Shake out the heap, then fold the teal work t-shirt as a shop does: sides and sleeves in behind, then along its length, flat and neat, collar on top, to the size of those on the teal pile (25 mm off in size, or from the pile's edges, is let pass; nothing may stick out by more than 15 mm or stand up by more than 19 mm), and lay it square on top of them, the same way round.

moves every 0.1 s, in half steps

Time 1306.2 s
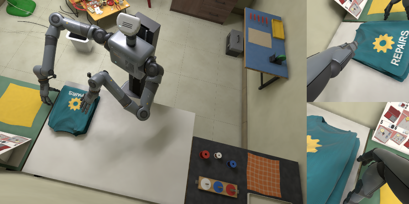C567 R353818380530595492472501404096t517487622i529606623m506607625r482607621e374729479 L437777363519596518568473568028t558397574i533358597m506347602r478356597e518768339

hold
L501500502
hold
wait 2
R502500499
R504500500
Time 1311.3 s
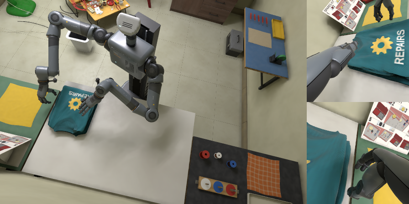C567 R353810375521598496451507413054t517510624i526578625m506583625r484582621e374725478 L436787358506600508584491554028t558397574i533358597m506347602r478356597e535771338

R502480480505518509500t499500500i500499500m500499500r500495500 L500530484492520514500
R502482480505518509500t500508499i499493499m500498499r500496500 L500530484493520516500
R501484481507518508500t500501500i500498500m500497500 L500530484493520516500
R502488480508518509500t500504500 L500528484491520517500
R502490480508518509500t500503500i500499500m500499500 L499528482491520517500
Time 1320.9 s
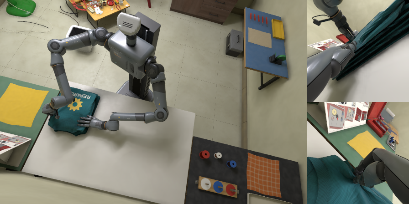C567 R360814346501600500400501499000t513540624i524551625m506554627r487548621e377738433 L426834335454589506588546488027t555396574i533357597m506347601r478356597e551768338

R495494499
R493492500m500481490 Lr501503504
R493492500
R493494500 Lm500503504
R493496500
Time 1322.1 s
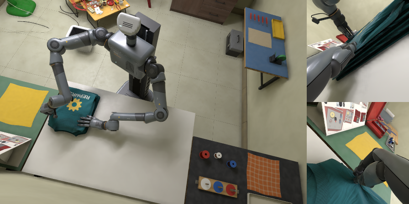C567 R358811346501600500400501499000t512541624i524550625m506555627r487548621e377737434 L426834335454589506588546488027t554396574i533357596m506347602r478356597e551768338

Lt499500500
Lr500503504
Lt498500499
Lt499500499
Lt498499499r500503504
R497500499 Lt500499500
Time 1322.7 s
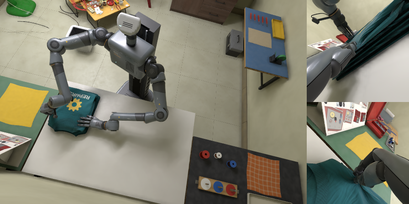C567 R358811346501600500400501499000t512541624i524550625m506555627r487548621e377737434 L426834335454589506588546488027t554396573i533357596m506347601r478356597e551769338

R497498499
R497494499 Lt499500500
R499492498 Lr500503503
R499490498
R497490499 Lt498500501
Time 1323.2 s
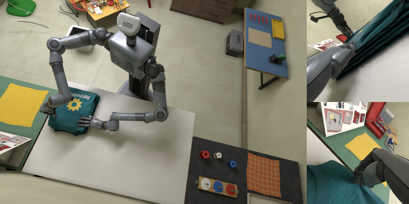C567 R358809346501600500400501499000t512541624i524550625m506555627r487548621e376736434 L426834335454589506588546487027t554396573i533357596m506347601r478356597e551769338

R497492499 Lt499500501
R497492499
R497492499
R496494498 Lt498499500
hold
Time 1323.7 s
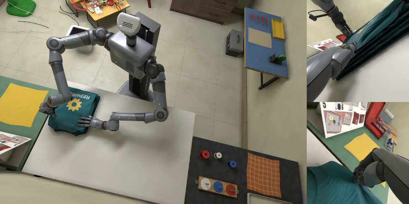C567 R358807346501600500400501499000t512541624i524550625m506555627r487548621e376735435 L426834335454589506588546488027t554396574i533357596m506347601r478356597e551769338

Lt499500500
Lr500502503
hold
Lt498499499m500503502
Lt499499499r500501501
R497500499 Lr500501500
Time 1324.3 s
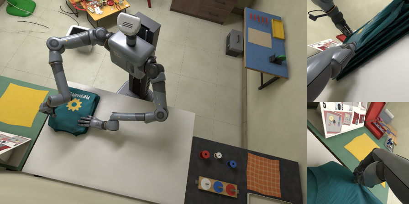C567 R358807346501600500400501499000t512541624i524550625m506555627r487548621e376735435 L426834335454589506588546488027t554396573i533357596m506348601r478355597e551769338

Lm500502503r500501500
Lt498500501m500503504r500501500
Lm500502503r500501500
Lm500502503r500501499
Li499502504r500501499
Lr500500498
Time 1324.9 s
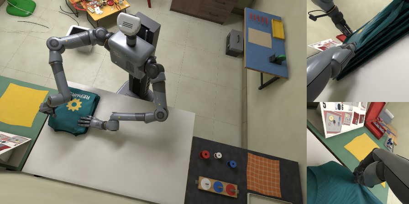C567 R358807346501600500400501499000t512541624i524550625m506555627r487548621e376735435 L426834335454589506588547487027t553396574i533357596m506347602r478356597e551769338

Lr500499496
Lr500498495
Lr500499495
Lr500500498
Lr500499498
Lr500502505
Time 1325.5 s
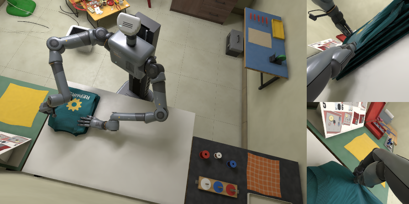C567 R358807346501600500400501499000t512541624i524550625m506555627r487548621e376735435 L426834335454589507588546488027t553396574i533357596m506347601r478354591e551769338

hold
Lm500503503
Lr500502503
Lt499499499r500502503
Li499504504
R497504499
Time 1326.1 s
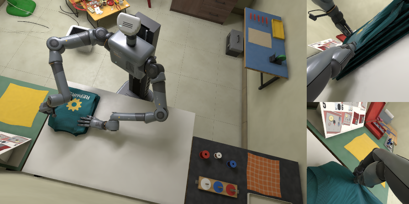C567 R358807346501600500400501499000t512541624i524550625m506555627r487548621e376735435 L426834335454589506588546488027t553395573i533357596m506347601r478355596e551769338

R497508499 Li499504504r500502503
R495512499 Li499504504
R495516499 Li499504504r500503503
R496518500 Li499504504r500501501
R497516499 Lt499500501r500502501
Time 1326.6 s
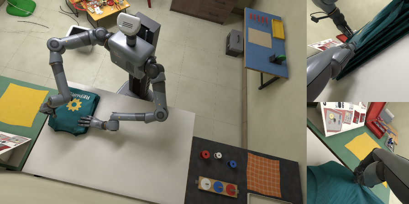C567 R358810346501600500400501499000t512541624i524550625m506555627r487548621e376737434 L426834335454589506588546488026t553395573i533357596m506347601r478355597e551769338

R497514499 Lr500503503
R497510499
R497506499 Lt499500501
hold
Lt500501500i499504505
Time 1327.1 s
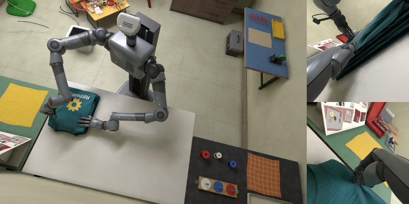C567 R357812346501600500400501499000t512541624i524550625m506555627r487548621e376738434 L426834335454589506588546488027t553396574i533357596m506347601r478356596e551769338

Lt499500500
Lt500500499r500503503
Lt499499500
R496502498t510541477i498479488m500482490r500501500
R495502499t507523489i499492495m500493494r499508501 Lt499500500r500503503
R493502500t505496498i501511500m500508497r499514501
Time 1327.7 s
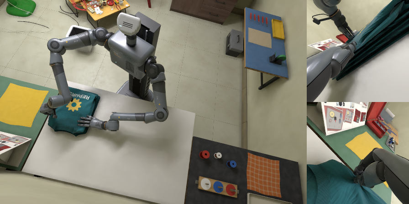C567 R357812346501600500400501499000t512541623i524552624m506556626r487553622e376738434 L426834335454589507588546488027t553395574i533357597m506347601r478356597e551768338

R488502500501500502500t505482500i502518501m500512498r499516500
R488502500499500503500t505481500i502520500m500516499r499510499
R494502497499500503500t501485501i501512500m500510500r499509499 Lt499500500
R495502499t500495500i500504500m500504500r499506500e501496497 Lt498499500i499503504
R495502499501500502500e502494499 Lr500502503
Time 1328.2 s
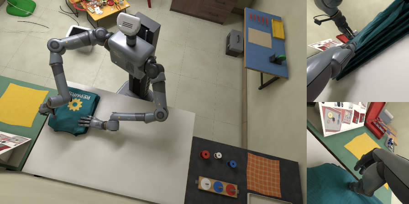C567 R355812346499600500400499499033t517522623i526571625m506571624r485570621e377738434 L426834335454589507588547488027t553395574i533357597m506347601r478356597e551768338

R493502500t500501500r500502500e501494497
R493504500499500503500e500500500 Lt500501500i499503503
R492502498 Lt498500500
R493502500501500502500 Lt500500501
R495502499501500502500 Lt498499500i499504503
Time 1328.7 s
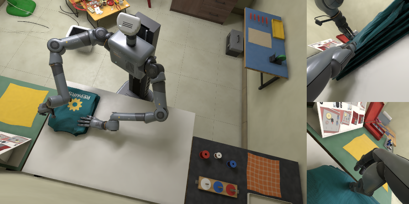C567 R353812346497600500400497499032t517523624i526571625m506571624r485571621e377737434 L426834335454589506588547488027t553396574i533357596m506347601r478356597e551768338

Lt499500500
R497502499 Lt498499500
Lt500501500i499503504
Li499504505
Li499503504
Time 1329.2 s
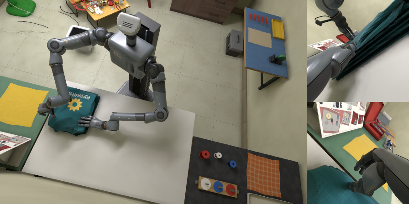C567 R353812346496600500400496499032t517523624i526571625m506571624r485571621e377737434 L426834335454589506588547488027t553396574i533358596m506347601r478356597e551769338

Lt498499500i499503504
Li499503504
Li499503504
R499500498
R497490499 Lt499500500
R495478503 Lt499500500
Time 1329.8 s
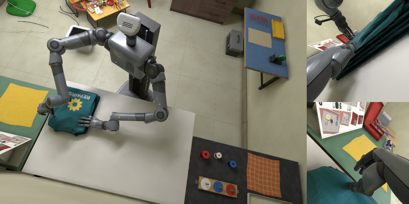C567 R352810346496600500400496499032t517523624i526571625m506571624r485571621e377737434 L426834335454588506588547488027t553395574i533357597m506347601r478356597e551768338

R493470508500494500500
R493466511501488497500
R490468515502482496500 Lt499499500
R493474516503474494500 Li499504503
R494478517505470493500 Li499504503
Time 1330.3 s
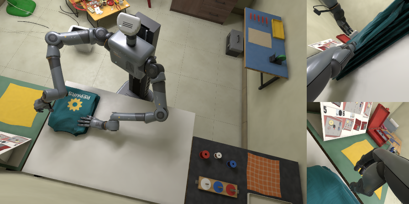C567 R351802350500600501402500482032t517523624i526571625m506571624r485571621e374732442 L426834335454588507588547488026t553395574i533358596m506347601r478356597e551768338

R494480517505470493500
R495482519504472491500 Lt499500500
R496484521504472491500e495478540 Lt500501500i499503504
R494484522505472493500 Li499503504r501503503
R495486524505470493500 Lt501501500i499503504
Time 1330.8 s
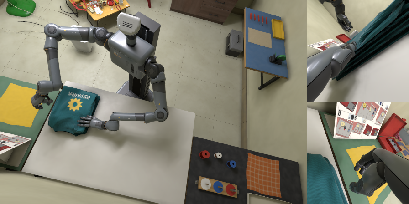C567 R350798356506600506409508459032t517523624i526571625m506571624r485571621e372727453 L426834335454588506588547488027t553396574i533357596m506347601r478356597e551769338

R498486524503470494500 Li499503504
R500490528503472494500 Li499503504
R500492528504472491500 Li499503504
R500492528504472491500
R502494531505470493500
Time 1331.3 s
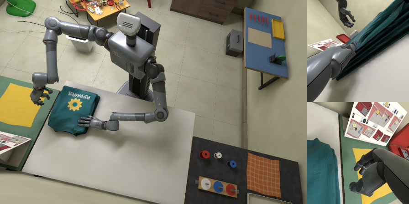C567 R350794364511599512427516434032t517523624i526571625m506571624r485571621e372724463 L426834335454588507588547488027t553396574i533357597m506347601r478356597e551768338

R503498533505470493500 Lm500502502
R502500527503478494500
R502500520502484496500 Li499504503
R502500508501490497500
Lm500502503
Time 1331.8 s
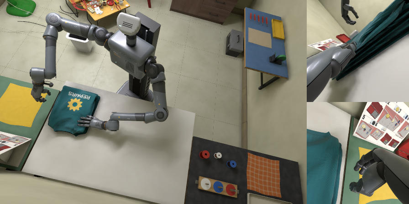C567 R351794370512598516440520423032t517523624i526571625m506571624r485571621e373722470 L426834335454589506588546488027t553396574i533358596m506347601r478356597e551768338

Li499503503
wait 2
Li499503504
Li499503504
R500502500500506500500 L502504499i499503504
R502502499500512500500 L502492499i499503504
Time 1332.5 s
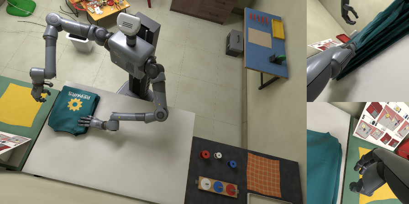C567 R351794370513598516439520423032t517523624i526571625m506571624r485571621e373722470 L426834335454589506588546488027t553396574i533357596m506347602r478356597e551769338

R504504500501518502500 L502480499499502494500
R511506498499522503500 L502466499499502494500m500501501r500501502
R512506500498526501500 L500460500500500496500t503500500i499501500m500500499r500500501
R512506500498526501500e499496491 L501462502500500496500t504500500i500498498m500499498r500498498
R511508498499526503500 L501470502i500497497m500498498
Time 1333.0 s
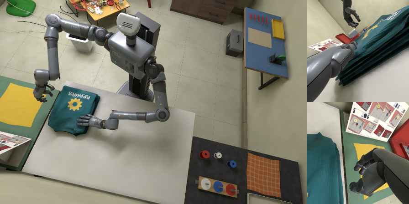C567 R354795370514598512423519439032t517523624i526571625m506571624r485571621e373722469 L427825335458591506590542487026t557396574i533360599m506349603r478357599e553767338

R512508497499528503500 L501478502r500498497
R512510497498528501500 L503484505i500499499r500499499
R514510496499526503500 L505486509t501501500
R515512498499526503500 L507490517
R516514496499526503500 L508494523t500500501r500500499
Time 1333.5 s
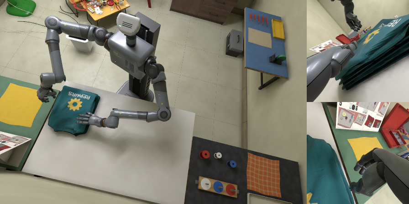C567 R357798369514599507410516460032t517523624i526571625m506571624r485571621e372724465 L428821337459591506590542487028t558397574i533357597m506347602r478355597e556766338

R516514496499526503500 L510494526r500501500
R514514496499526503500 L512496530
R514514496501526502500 L512498532
R512516497500528500500 L513500534
R511516498500528500500 L514504536
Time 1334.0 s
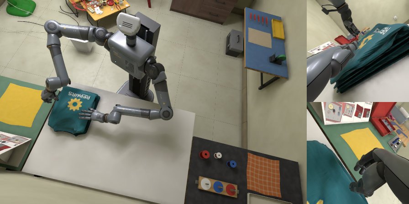C567 R361802368514599503402514485032t517523624i526571625m506571624r485571621e372727459 L431820345458591506590542487029t558397574i533357597m506347602r478356597e560772343

R509518499500526500500e501506474 L514508540
R508520498500524500500e502502476 L512512537
R506522499500522500500e501510481 L507516524
R504528500500514500500e500516484 L504526511
R503536501 L502538503499500498500
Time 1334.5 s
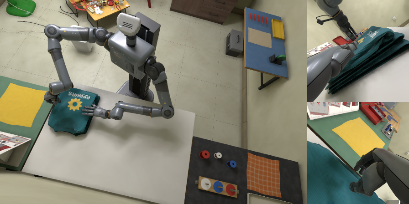C567 R363808367514599500401514505032t517523624i526571625m506571624r485571621e372729453 L434824353458591506590542487029t558397574i533357597m506347602r478356597e563778348

R500534500 L501538502
R500524500500500500500 L502532499
R500514500 L502520499
hold
hold
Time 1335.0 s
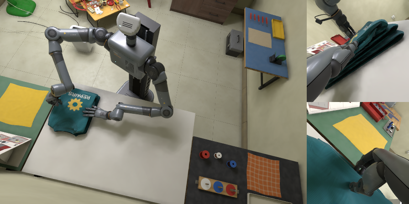C567 R363814367514599500401514506032t517523624i526571625m506571624r485571621e372732452 L434831353459591506590542487029t558397574i533357597m506347601r478356597e563780349

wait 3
R501498502 Lm500501500
hold
R500498500
hold
hold
L500502500
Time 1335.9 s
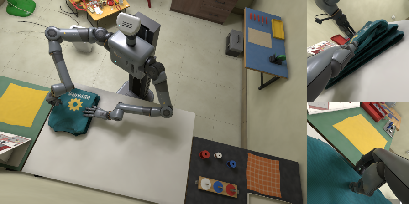C567 R363813367514599500401514506032t517523624i526571625m506571624r485571621e372732452 L434831353459591506590542487028t558397574i533357597m506347601r478356597e563780349

L501506502
L501508502
L502510499m500500501
L502510499
L500510500i500501500r500500501
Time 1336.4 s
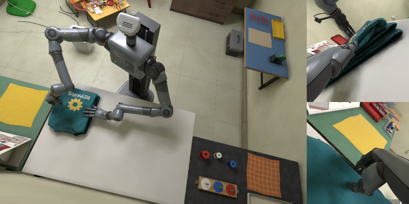C567 R363813367514599500401514506032t517523624i526571625m506571624r485571621e372732452 L434832353458591506590542487029t558397574i533356596m506346600r478355596e563781350

L500510500
hold
L502508499501500497500i500502502m500503503
L502510499r500502502
L502510499r500502503
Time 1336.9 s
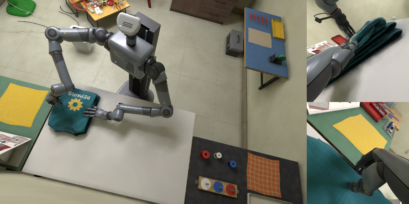C567 R363813367514599500401514506032t517523624i526571625m506571624r485571621e372732452 L434833353457590506589543487029t558397574i533357595m506346600r478354596e563781350

L502510499i500502503m500503504
L502512499r500503503
Lt499499499m500504505r500501501
Li500503503r500502502
Lm500505505r500504504
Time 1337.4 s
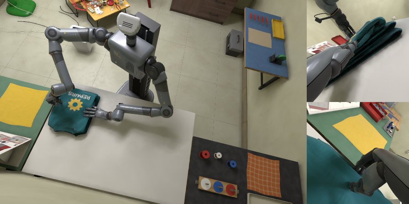C567 R363813367514599500401514506032t517523624i526571625m506571624r485571621e372732452 L434833353457590506589544487029t558396573i533357595m506346600r478354595e563781350

Li500503504
Lm500505505
Lt500500501m500505506
L503514501r500504504
hold
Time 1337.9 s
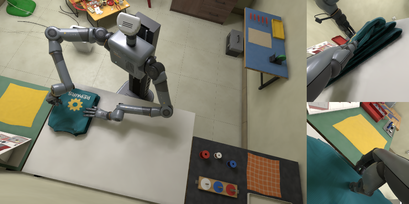C567 R363813367514599500401514506032t517523624i526571625m506571624r485571621e372732452 L434833353456590506589544487029t558397574i533357596m506346601r478356596e563781350

Lt501500500
Lt500500499i500503503
Lt501500500r501504504
Lt497499500m500506506
Lt494498501r501503505
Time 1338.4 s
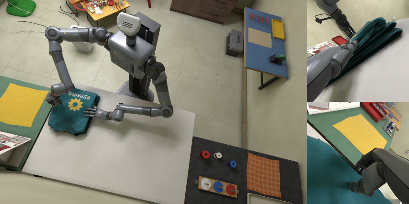C567 R363813367514599500401514506032t517523624i526571625m506571624r485571621e372732452 L434833353456590506589545487029t559397574i533357596m506347601r478356596e563781350

L504512500t496499500
Lt498499500
L502514499t501500500r500502503
Lt502501500r500502502
Lr500501501
Lm500505506r500501501
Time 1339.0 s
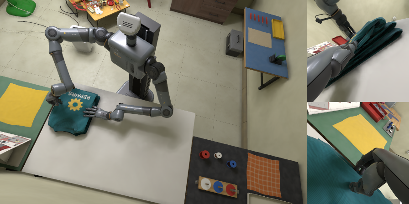C567 R363813367514599500401514506032t517523624i526571625m506571624r485571621e372732452 L434833353456589506589545487028t557397574i533357596m506347601r478356598e563781350

Lr500502501
Rt499505500i499495500m500495500r500495500 Lr500502501
R497500499 Lr500502500
R495500499t500505500i499494500m500495500r500495500
Rt501506499i500496499m500498500r500495500 Lr500501499
R496498498t502521493i499488496m500494498r501494500 L504514500r500503501
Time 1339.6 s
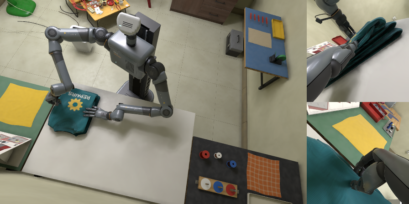C567 R363813367514599500401514506019t517529623i525564625m506565625r486565621e372732452 L434833353456589506589545487028t558397574i533357596m506347601r478356595e563781350

R497498499498500501500t504533486i498481493m500490496
R497500499t503524490i499486495m500492497r500497500 Lr500503503
Rt501510496i499492498m500497499r500497500 Lm500506506r500501502
R497500499t501504499i500494499m500500501r500497500 Lr500501503
Rt501500501i500496500r500497500 Li499503503r500502504
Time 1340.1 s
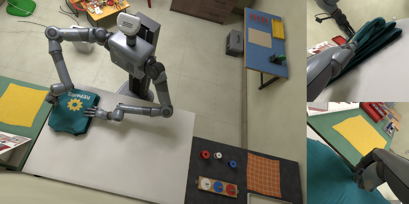C567 R362813367514599499401514506000t517544619i524557623m506558622r486558621e372732453 L434833353456590506589544487029t558397574i533357596m506347601r478355595e563781350

Rt500498502i500497500r500497500 Lr501504505
Rt500497502i500498500m500500501r500497500 Lr501504505
Rt500497502 Li499503504
R499502498t500497501m500500501r500498500
Rt500497501r500498500 Lm500506507
Ri500501501
Rt500498501
hold
Rr500499500
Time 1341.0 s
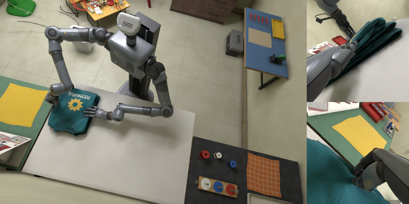C567 R362813367514599499401514506005t517536623i524557625m506558624r487553621e372732453 L434833353456589506589545487028t558397574i533357597m506347601r478356597e563781350

Ri500499500 Lm500507506
R499504498502500503500m500499501
R500506500501500509500
R502506499501500513500m500499500r500499500
R502506499502500515500
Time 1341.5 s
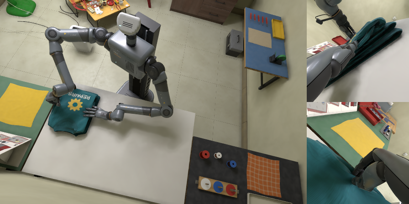C567 R362814367506600500400506506004t517536623i524556625m506557625r487552621e372732452 L434833353456589506589545487028t558397574i533357597m506348601r478356597e563781350

R503506498502500515500t500501500
R502506499502500515500 Li499503503m500506507
R502506499502500511500 Lm500505507r501503504
R502504499500500504500
Rm500499500
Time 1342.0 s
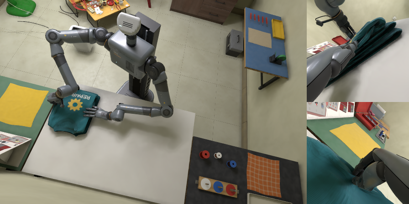C567 R363814367497600500400497506003t517537623i524556625m506557624r487551621e372734449 L434833353456589506589545487028t558397574i533357596m506347602r478356597e563781350

Lm500505505
R497504499i500499500r500499500 Lm500506506
Lm500505505
Li499503502m500506505r501503503
hold
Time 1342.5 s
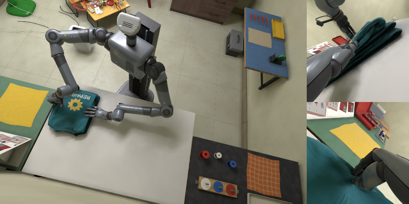C567 R362814367497600500400497506002t517537623i524555625m506556624r487551621e372734449 L434833353456589506588545487028t558397574i533358596m506347601r478356597e563781350

Rt501507498i500496498m500498499 L502514499
Rt502520492i499489495m500494497 Li499503504
Rt505532484i499482492m500491496 Li499504505m500505506
R499500498499500498500t506536479i498479489m500490495 Li499503504
Li499502503
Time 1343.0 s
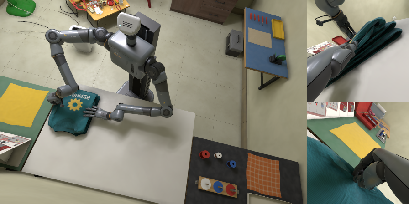C567 R362814367497600500400497506000t515543622i524553624m506554623r487550621e372734449 L434833353456589506589545487028t558397574i533358596m506347601r478356597e563781350

R500502500501500497500i498479489r500499500 Lr501502503
hold
Rm500489495
R499500498499500498500
R499500498501500497500
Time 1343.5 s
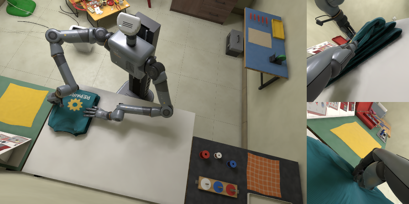C567 R363814367499600500400499506000t515543621i524553624m506554623r487550621e372734450 L434833353456589506589545487028t558397574i533357596m506347601r478355597e563781350

Lm500506507r501503504
hold
Lr501502503
Lr500501501
hold
Lr500501500
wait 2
R497500499 Lr500501500
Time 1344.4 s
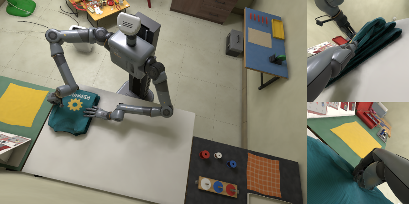C567 R363814367500600501400499506000t515543621i524553624m506554623r487550621e372734450 L434833353455589506588545487028t558397574i533358597m506347602r478356598e563781350

R497496499 Lm500505505r500501499
R495492499 Lr500501499
R493492500 Lr500500497
R491492501 Lr500499496
R491490501 Lr500498495
